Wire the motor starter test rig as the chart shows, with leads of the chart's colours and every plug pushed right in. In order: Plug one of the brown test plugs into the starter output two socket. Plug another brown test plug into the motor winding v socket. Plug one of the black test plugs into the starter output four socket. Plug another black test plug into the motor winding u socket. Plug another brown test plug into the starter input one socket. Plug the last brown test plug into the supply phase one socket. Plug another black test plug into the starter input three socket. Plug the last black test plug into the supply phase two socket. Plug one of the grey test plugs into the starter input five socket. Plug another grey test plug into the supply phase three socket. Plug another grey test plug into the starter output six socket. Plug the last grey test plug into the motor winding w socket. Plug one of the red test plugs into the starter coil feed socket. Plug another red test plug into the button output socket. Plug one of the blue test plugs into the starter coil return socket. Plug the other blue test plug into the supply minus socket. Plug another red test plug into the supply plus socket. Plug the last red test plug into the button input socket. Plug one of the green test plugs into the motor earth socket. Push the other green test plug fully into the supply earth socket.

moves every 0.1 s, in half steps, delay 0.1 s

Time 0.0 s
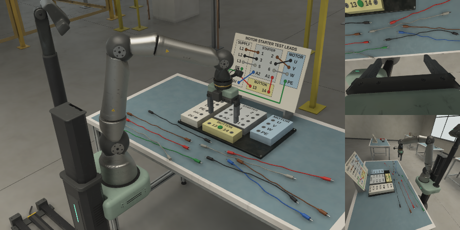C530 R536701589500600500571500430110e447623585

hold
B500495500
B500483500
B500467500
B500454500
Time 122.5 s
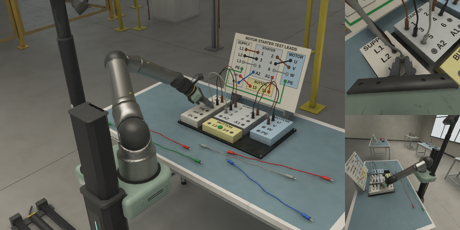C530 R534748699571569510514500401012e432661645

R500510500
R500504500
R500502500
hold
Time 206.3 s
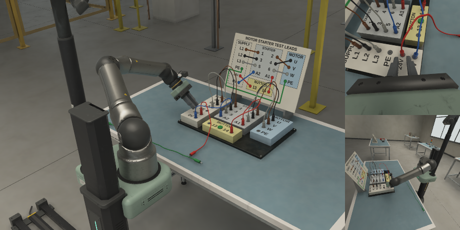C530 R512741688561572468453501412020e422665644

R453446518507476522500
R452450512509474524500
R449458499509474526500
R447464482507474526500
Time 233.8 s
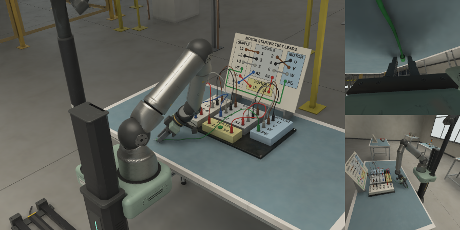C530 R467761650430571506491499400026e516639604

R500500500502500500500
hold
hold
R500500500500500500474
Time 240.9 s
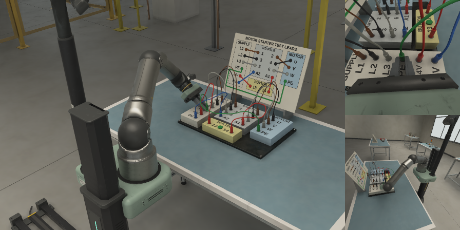C530 R526749693563562453440500420012e467664647

R500494502500500498508
R498498502
hold
hold
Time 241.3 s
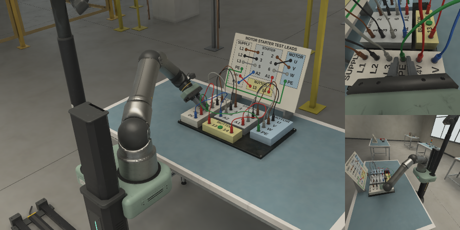C530 R526748693563562453440501420020e467663647

hold
R500492500
R500486498
hold
R500496500
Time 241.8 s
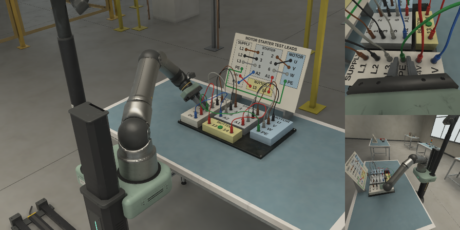C530 R526746693563562453440501420020e466662647

hold
hold
R500500500500500500480
hold
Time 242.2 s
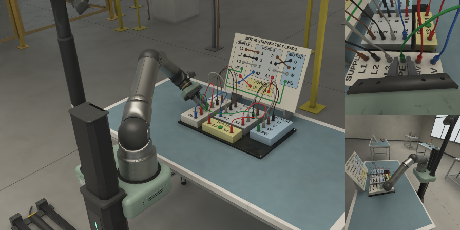C530 R526746693563562453440501420020e466662647

hold
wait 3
R500512500
R500520500
R500522500
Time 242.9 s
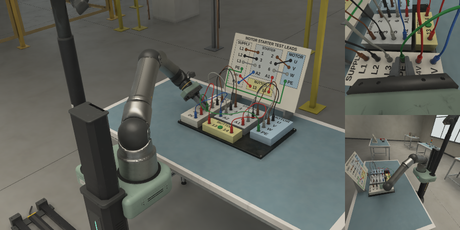C530 R526746693563561453440501420012e466662647

R500514502
R500504502
R500494502
R500492500
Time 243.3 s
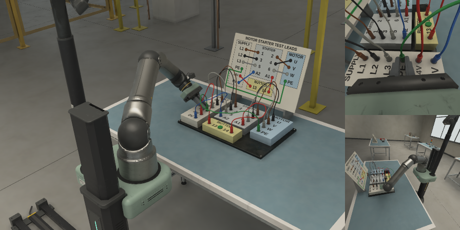C530 R526747693563561452440501420012e466663647

hold
hold
R500492502498500500514
R500492502498500498508
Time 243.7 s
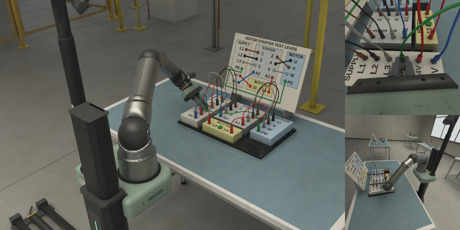C530 R526747693563562453440501420012e467662647

hold
R500504500500500500500
hold
hold
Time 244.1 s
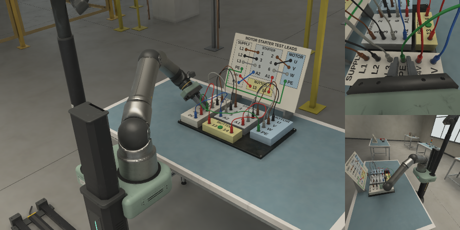C530 R526746693563562453440501420020e466662647

hold
R490492506
R479480514
R462460526500498500500
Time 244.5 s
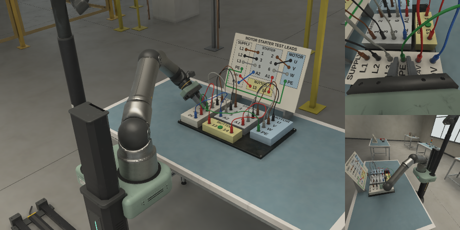C530 R525745694563562453440501420020e466662647

R449444536500496500500
R443434539502486502500
R441430534503478505500
R442424514503472505500
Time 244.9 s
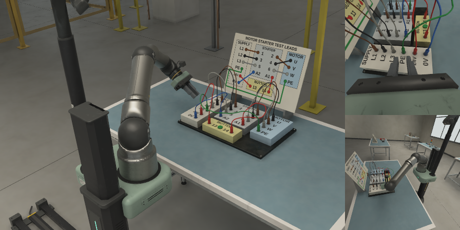C530 R514732702566563459446501416020e460658646

R442424492501470504500
R452430459501470506500e477388427
R463442433503470507500e487382409
R477448417503470505500
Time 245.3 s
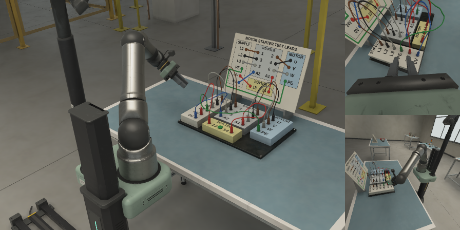C530 R502717697570567475467500406020e453638635

R482452412501468504500
R486454413499468506500
R488456415499470506500
R487464428499472506500
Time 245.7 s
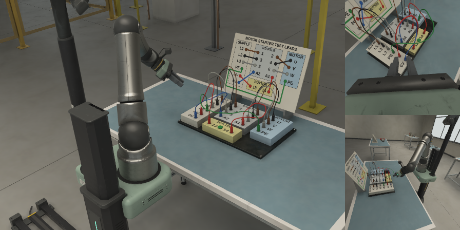C530 R498706678572569494491501400020e452615611

R488470444499474504500
R492480463499480504500
R494488478500488502500
R498496489
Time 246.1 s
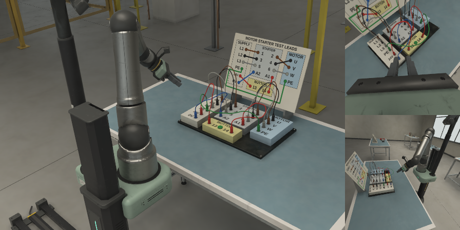C530 R496700667570572507509501400020e452605591

hold
hold
R500500500
R500500502500500500506
R499504514500504500500
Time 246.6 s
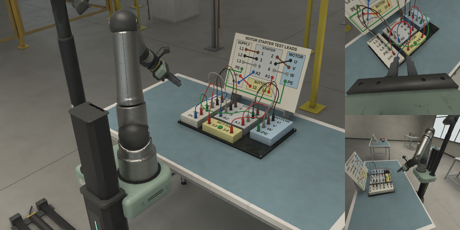C530 R496700666570571507510501400020e452604589

R500508531500510500500
R500518557500518500500
R502530576500522500500
R506542587498524500500
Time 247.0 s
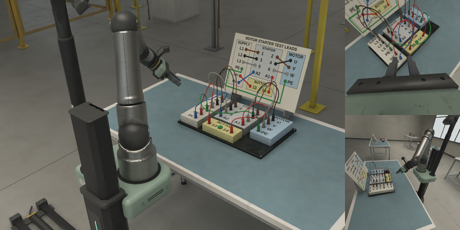C530 R496702673570572502502501400026e452608598

R510548588500524500500
R517556583500522500500
R525560575500522500500
R538566559500522500500
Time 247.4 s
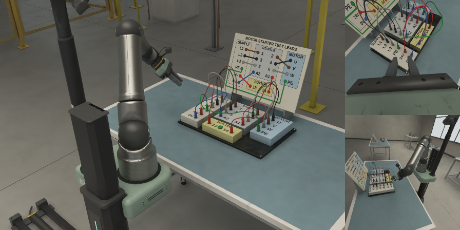C530 R498712692569572488484500401026e452623622

R553570540500522498500
R561570511500522498500
R562568489500524500500
R553556481502522500500
